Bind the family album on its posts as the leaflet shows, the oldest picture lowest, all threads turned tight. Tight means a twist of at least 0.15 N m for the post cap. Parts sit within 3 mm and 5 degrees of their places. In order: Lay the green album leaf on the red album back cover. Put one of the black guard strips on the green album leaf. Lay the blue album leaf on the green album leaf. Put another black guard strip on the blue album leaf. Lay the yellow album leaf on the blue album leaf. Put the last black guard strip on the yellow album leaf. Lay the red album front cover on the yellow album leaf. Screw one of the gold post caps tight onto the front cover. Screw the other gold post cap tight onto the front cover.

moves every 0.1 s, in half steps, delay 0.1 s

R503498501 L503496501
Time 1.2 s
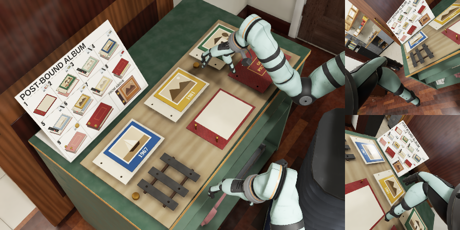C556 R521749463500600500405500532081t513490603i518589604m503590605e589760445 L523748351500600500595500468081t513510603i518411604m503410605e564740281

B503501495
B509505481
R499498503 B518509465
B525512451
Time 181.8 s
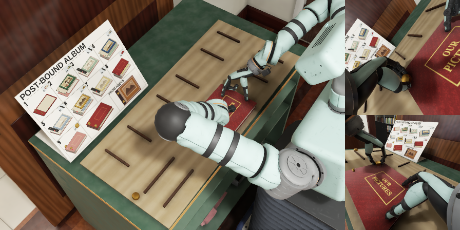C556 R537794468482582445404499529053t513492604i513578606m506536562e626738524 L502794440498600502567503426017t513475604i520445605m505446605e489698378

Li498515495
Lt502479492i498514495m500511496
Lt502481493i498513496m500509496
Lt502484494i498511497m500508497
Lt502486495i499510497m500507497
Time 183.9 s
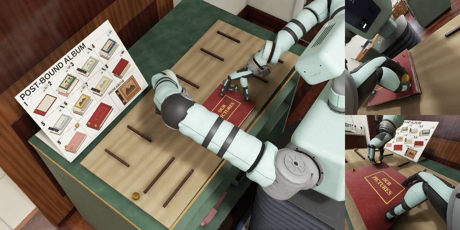C556 R537795468482582445404499529053t513492604i514579606m506536562e626738524 L501794440503600500408502540017t513476604i520445606m505446605e491708392

Rt499500500 L502496499498614501500
L502496499500614500500t502486496
Ri496498500 L502496499500612500500t502487496i498509497m499506498
L500496497501612502500m499505498e549466533
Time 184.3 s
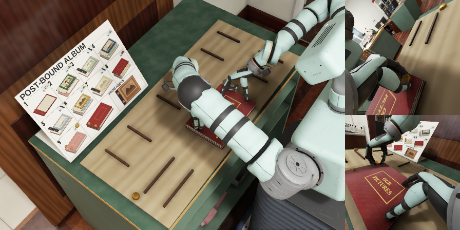C556 R537795468482582445404499529054t513492604i514580606m506536562e626738524 L502794440502600498471503596017t513476604i520446606m506447605e502708406

L500496497501614502500t501488496
L502496499501614502500
L502496499500612500500t501486496
L500494497498612501500t501484495i499510497m500506498
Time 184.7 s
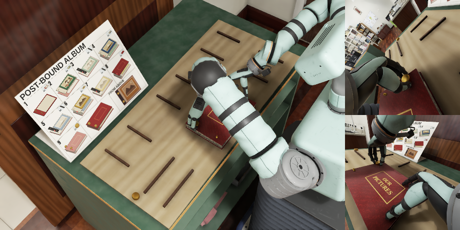C556 R537795468482582445404499529054t513492604i513580606m506536562e626738524 L501794440499600498555502583017t513476604i519446605m505447605e511699411

L503494498500586500500t501483495i499511497
Ri497499499 L503496498502540499500t501482494
Lt501484495m500507497
L502494499500498500500t500486496i499511497m500506498
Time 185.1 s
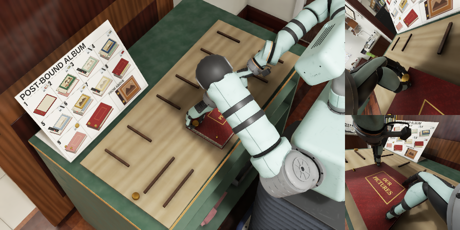C556 R537794468482582445404499529054t512492604i513580606m506536562e626738524 L502794440498600499589502545016t514475604i520445606m505447605e514691409

Lt500488496i499510497m500505498
Ri497498500 Lt500489497i498509497
Rt501500500i497497500 Lt500492498i498506498m500503498
Lt500497499i499502499m500501499
Ri498496501 Lt500501500i501500500m500499500
Ri498495501 L499496498t500501500i501499500m500499500
Ri498494501 Lt500502500i500499500m500499500
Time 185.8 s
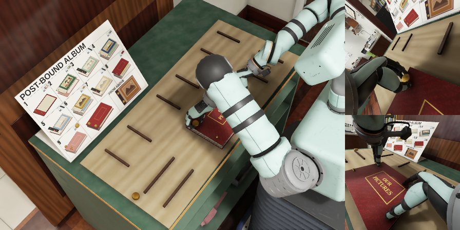C556 R537795468482582445404499529054t513492604i513580606m506536562e626738524 L502794440498600499588503547019t513476604i520444606m505445605e514691409

Lt500502500i500498500m500498500
Lt500505500i500494500m500494500
Lt500508500i500492500m500491500
Lt500506500i499494500
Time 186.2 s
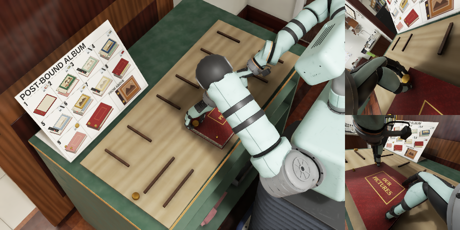C556 R537795468482582445404499529053t513492604i513579606m506536562e626738524 L502793440498600499588503547027t513480604i521440606m505441606e514691409

Lm500496500
hold
hold
Li500500499
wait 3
Ri498494500 L502496499500498500500
L502496499500484500500
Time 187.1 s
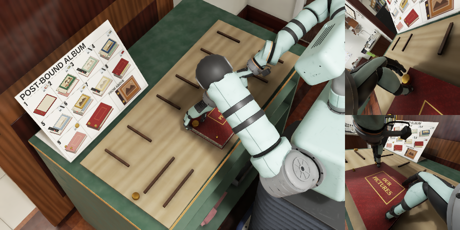C556 R537795468482582445404499529053t513492604i513579606m506536562e626738524 L502794440498600499588503547037t513485604i520436605m505436606e514691409

Ri498494501 L500494497500466500500
L499496498500436500500
Ri498493501 L499498498500408500500
Rt499500500 L500498497500398500500
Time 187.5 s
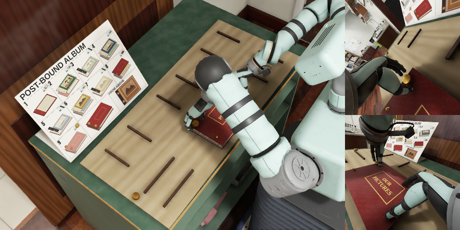C556 R537795468482582445404499529053t513492604i513579606m506536562e626738524 L501793440498600498572503570037t513485604i520435605m505436606e513694410

Ri498494500 L500498497500396500500
L499498498500396500500
L499498498500398500500e452546474
L500498497500398500500
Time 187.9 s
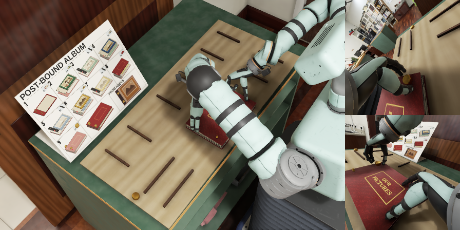C556 R536795468482582445404499529053t513491604i513578606m506536562e626738524 L502793440500600497500503600037t513485604i520435605m505436606e507703410

L499500496500396500500
L499500496502396499500
L499498496503398500500
L499498496500396500500
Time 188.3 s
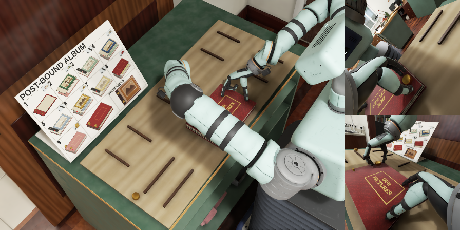C556 R537795468482582445404499529053t513492604i513578606m506536562e626738524 L501793440502600498428503569037t513485604i520435605m505436606e495710400

L499498496502396499500e458496424
L502498496503396500500
Ri497494501 L502496496503396500500
L502496496503396500500
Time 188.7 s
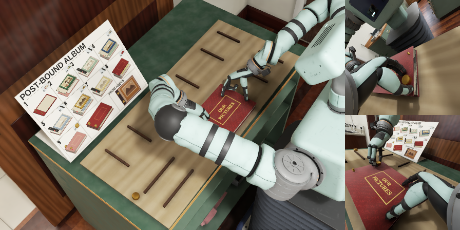C556 R536795468482582445404499529053t513492604i513578606m506536562e626738524 L501793440502600499400502497037t513485604i520435605m505436606e486709383

L503496498503396500500
Ri498494500 L504496499503396500500
Ri498495500 L504496499502396499500
L504496499503396500500
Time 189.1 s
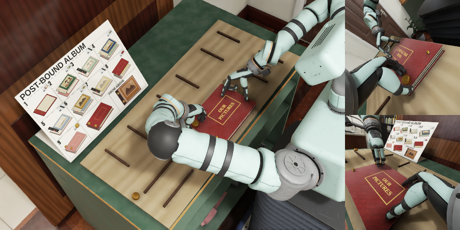C556 R536794468482582445404499529053t512492604i513578607m506536562e626738524 L501793440502600501433502426037t513485604i520435605m505436606e484703368

Ri498496500 L506496501501396502500
L503496500500396503500e538452552
L502496499500396503500e526478546
L502500496500396503500e507512538
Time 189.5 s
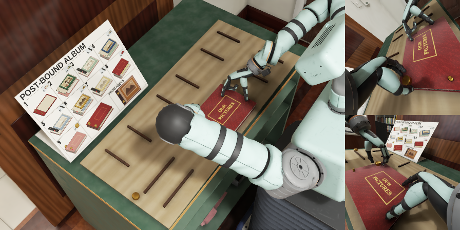C556 R537794468482582445404499529053t512492604i513579606m506536562e626738524 L502793440502600503508503400037t513485604i520435605m505436606e491691374

L504502495498404504500e492538532
L504500495498442504500
L504498495498482504500
L503496498500498503500
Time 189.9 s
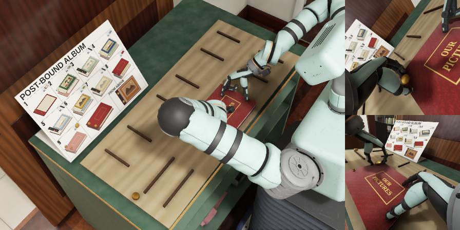C556 R536794468482582445404499529053t512492604i513578606m506536562e626738524 L501794440500600502567502426037t513485604i520435605m505436606e491695380

hold
Ri498495501
hold
hold
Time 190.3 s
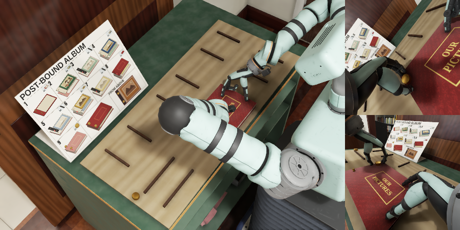C556 R537794468482582445404499529053t512492604i513579606m506536562e626738524 L502793440499600502568503427037t513485604i520435605m505436606e491695381

L500498500t500498500i500501500m501503499e494508495
Lt500492500i500507500m501508499e490514490
Ri498496500 Lt499490500i500511500m500511500e489514489
Ri498497500 Lt500497500i500502500m500501500
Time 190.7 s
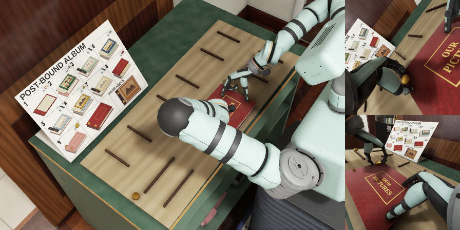C556 R537794468482582445404499529053t512492604i513578607m506536562e626739524 L502793440498600502568503426033t513483604i520437605m506439605e490696380

Ri498498500 L500498500t501484496i499507499m499507498e494506495
Lt503471488i498513496m499513494e495506496
Ri498499500 Lt505462479i498519493m499519491
L500496500500504500500t505464480
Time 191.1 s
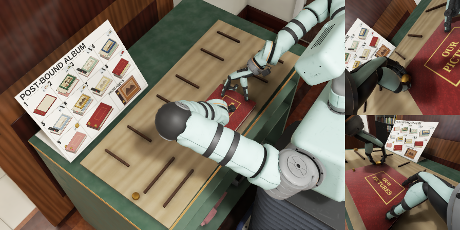C556 R537794468482582445404499529053t512492604i513579606m506536562e626739525 L502794440498600502568503426018t513475604i520444605m505445604e489698378

L498496501500520500500t506464480i497519493m500519491
Ri498499499 L500496500500540500500t505466481i497518493
Ri498500499 L502496499500572500500t505469484i498516494m499517493e487500454
L503496500500600500500t504472487i499514495m497515493
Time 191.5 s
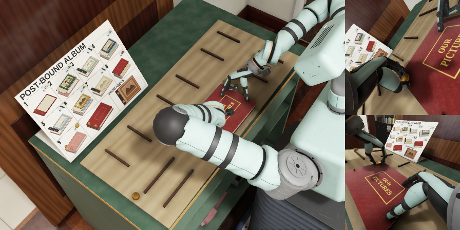C556 R537794468482582445404499530053t512492604i513579606m506536562e626739525 L501794440499600502555502417016t512473604i519445605m507445605e487698374

L502496499500612500500t505477490i498511497m497513495
Ri499499500 L502496499502616499500t504480493i498509498m499510496
L502496499502614499500t504483494i498507498m500509497e508500529
Ri499497501 L502496499499614498500t502485495m501507497
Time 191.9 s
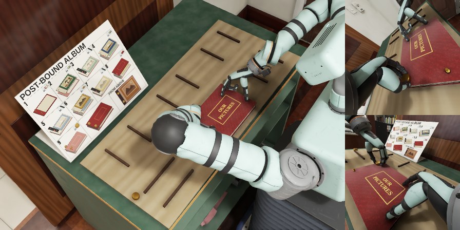C556 R537794468482582445404499530054t512492604i512580606m506536562e626738524 L501794440500600503477503403016t513474604i520445605m504446605e487695369

Ri499497501 L503496500497614500500t501486495i499506498m501506497e500532548
Ri499497501 L502496499500612500500i499507498e494548548
Ri499497500 L500496497500612500500t500483494i499508498m500507497
L502496499498614501500t501480493i499511497m499510496
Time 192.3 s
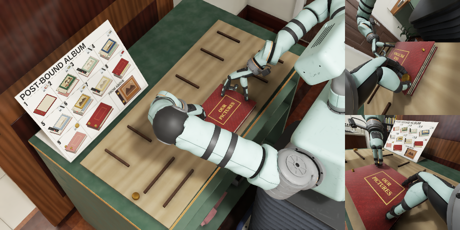C556 R537795469482582445404499530053t512491604i513578606m506536562e626738524 L501794440502600502411503455017t514474604i520444605m505445605e487701378

Ri498498500 L501496502498612501500t502476490i498514496m499513494
Rt500501500 L503496500497612500500t502476490i498514495m500514494e535532577
L502496499498612501500i498515495m500515494
Ri497497500 L502496499500612500500t501477491m500514494
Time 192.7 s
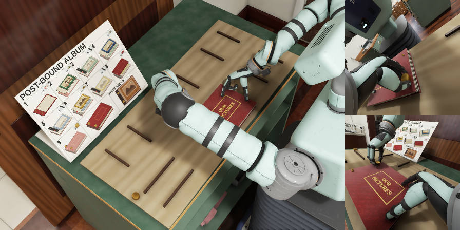C556 R537795468482582445404499529053t513492604i514579606m506536562e626738524 L501794440502600499408502540016t514473604i520444605m505445605e492709395

L500496497500614500500t501478491i499513496m500513494
L500496497498614501500t501484495i499509498m500509496
L500496497500612503500t501487496i499507498m500508497
L500496497500612500500t501488496i499506498m500507497
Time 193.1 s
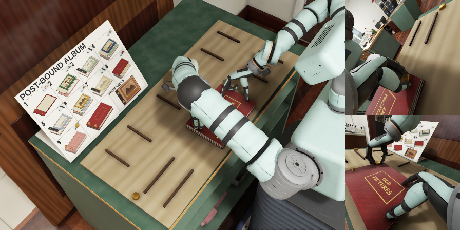C556 R537795468482582445404499529053t513492604i514579606m506536562e626738524 L501794440501600498472502596016t513474604i520445605m505446605e503707407

Ri497496500 L500496497500614500500e542456515
L500496497500614500500
L500496497498612501500t501482494i498508498m500509496
L500496497498604501500t501478492i498510497m499511495
